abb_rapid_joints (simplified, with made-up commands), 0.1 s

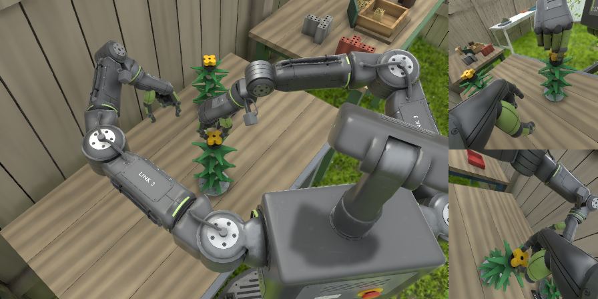R joints 112 -1 -97 88 108 -48 7, 378 201 1005, 0 0 -100, 17 99 0, 16, tips 12 25 124, 16 68 125, 6 45 63, -10 43 56, -22 42 51. L joints 95 48 -92 51 132 -99 -62, 502 333 968, -35 -7 -94, -23 97 1, 38, tips 15 -10 124, 15 -84 126, 6 -43 74, -10 -40 66, -21 -39 59. Torso joints 347. Base. Camera -206 264 1730, 59 -9 -80, -12 -99 2
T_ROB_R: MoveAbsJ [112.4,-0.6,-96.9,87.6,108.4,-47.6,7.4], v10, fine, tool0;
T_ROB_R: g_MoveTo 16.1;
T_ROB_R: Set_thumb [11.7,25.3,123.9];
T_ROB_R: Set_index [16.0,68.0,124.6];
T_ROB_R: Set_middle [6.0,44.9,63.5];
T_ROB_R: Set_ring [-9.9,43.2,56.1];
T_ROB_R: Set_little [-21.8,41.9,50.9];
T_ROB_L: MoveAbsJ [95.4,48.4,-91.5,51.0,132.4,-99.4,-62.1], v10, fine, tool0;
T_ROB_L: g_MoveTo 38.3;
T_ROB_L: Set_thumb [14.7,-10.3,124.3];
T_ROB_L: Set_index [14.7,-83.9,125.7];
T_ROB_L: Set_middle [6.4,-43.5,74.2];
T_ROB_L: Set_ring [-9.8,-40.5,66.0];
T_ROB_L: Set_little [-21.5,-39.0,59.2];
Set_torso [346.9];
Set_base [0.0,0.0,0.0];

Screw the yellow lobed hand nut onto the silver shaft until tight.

T_ROB_R: MoveAbsJ [115.3,-1.0,-99.5,89.7,105.1,-45.4,18.2], v150, fine, tool0;
T_ROB_R: g_MoveTo 1.2;
T_ROB_R: Set_thumb [16.2,37.3,121.4];
T_ROB_R: Set_index [17.0,58.4,122.1];
T_ROB_R: Set_middle [6.1,44.7,63.2];
T_ROB_R: Set_ring [-10.1,43.1,55.5];
T_ROB_R: Set_little [-21.0,41.0,51.7];
T_ROB_L: MoveAbsJ [95.5,48.4,-91.5,50.9,132.4,-99.4,-62.1], v10, fine, tool0;
T_ROB_L: g_MoveTo 38.0;
T_ROB_L: Set_thumb [14.7,-10.6,124.3];
T_ROB_L: Set_index [14.6,-83.7,125.7];
T_ROB_L: Set_middle [6.4,-43.5,74.3];
T_ROB_L: Set_ring [-9.9,-40.5,65.4];
T_ROB_L: Set_little [-20.7,-39.5,59.4];
